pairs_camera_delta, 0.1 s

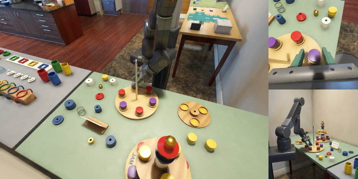R 0 -50 808, -66 51 55, 2 -72 70, 51. Base. Camera 626, -3 -70 -72

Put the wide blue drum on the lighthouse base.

position x=-51 y=-3 z=-9 rotation rx=+0.0 ry=+0.0 rz=+0.1 grip=+23
